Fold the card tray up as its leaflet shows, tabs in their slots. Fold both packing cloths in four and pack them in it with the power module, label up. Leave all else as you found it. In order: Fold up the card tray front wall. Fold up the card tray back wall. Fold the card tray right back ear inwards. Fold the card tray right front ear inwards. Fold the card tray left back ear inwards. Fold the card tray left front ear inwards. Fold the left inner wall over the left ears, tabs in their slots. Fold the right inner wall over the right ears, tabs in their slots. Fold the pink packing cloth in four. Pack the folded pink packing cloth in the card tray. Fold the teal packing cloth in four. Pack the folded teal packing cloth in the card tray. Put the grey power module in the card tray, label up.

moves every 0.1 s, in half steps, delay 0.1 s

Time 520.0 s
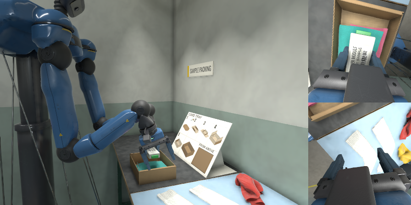C505 R508579424534594504593466511094e418563421 L498595484507597476405500470058e420560521

L503554490500502500500
L499540496
L501524498
L500518500
L500518500
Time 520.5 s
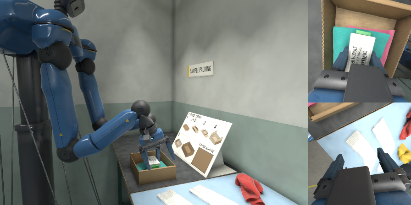C505 R508579424534594504593466511094e418563421 L498605483507597476404500471058e419561521

L499520502
L499518502
L500510500
hold
hold
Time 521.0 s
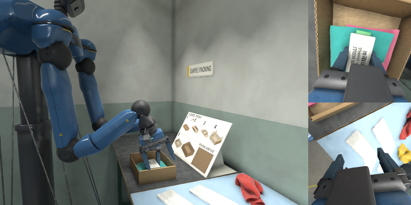C505 R508579424534594504593466511094e418563421 L498609483507597476404500471058e418561522

hold
L500500500
L500502500
L500502500
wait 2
L497500501498500499518
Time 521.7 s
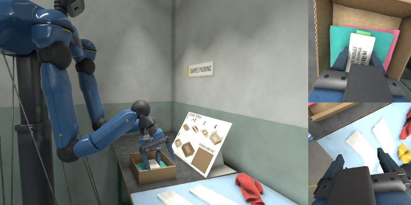C505 R508579424534594504593466511094e418563421 L498610483507597476404500471058e419561522

hold
hold
L500500500
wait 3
L500498500
L500492500
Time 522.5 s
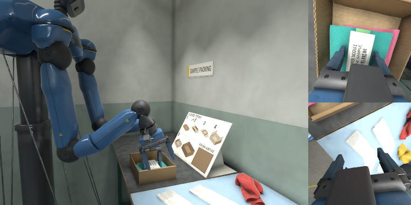C505 R508579424534594504593466511094e418563421 L498610483507597475404500471076e418561522

L499476504
L498462506
L498456508
L498454508
L498452508
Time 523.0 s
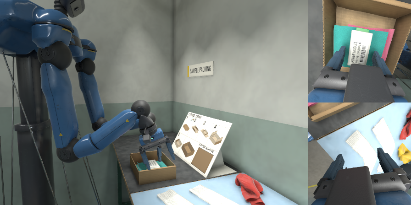C505 R508579424534594504593466511094e418563421 L498601484507597475404500471076e419561522

L496454511500498500504
L487462540498488499500
L475468572494476498508
L470470587493470496500
L472470588495470496504
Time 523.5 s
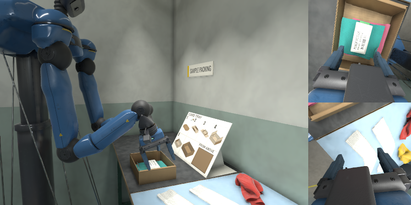C505 R508579424534594504593466511094e418563421 L494590496512596473409500459084e412562526

L472470588494470498500
L475472586494470498500
L477478587495472496500
L477486591494472494503
L477488593494472492500
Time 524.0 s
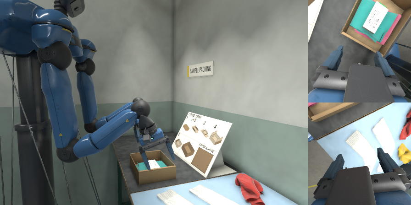C505 R508579424534594504593466511094e418563421 L487583518522594473422500437088e403563529

L477486593496472492500
L479486594495472494500
L479488594495470494503
L479486592495470494500
L481488586495474494500
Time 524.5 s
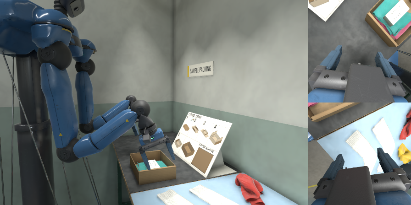C505 R508579424534594504593466511094e418563421 L480579546537590476445500417094e396563528

L489494555497484495500
L496498520
L499500502502500501500
hold
hold
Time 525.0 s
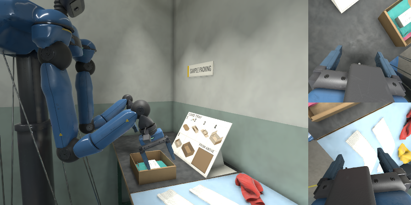C505 R508579424534594504593466511094e418563421 L478578556541588478453500412094e396563528

hold
hold
hold
hold
hold
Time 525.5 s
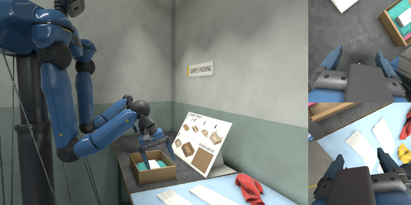C505 R508579424534594504593466511094e418563421 L478578556541588478453500412094e397563528

hold
hold
hold
hold
hold
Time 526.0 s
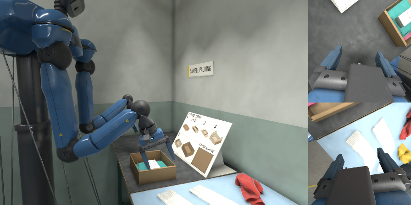C505 R508579424534594504593466511094e418563421 L478578556541588478453500412094e397563528

done
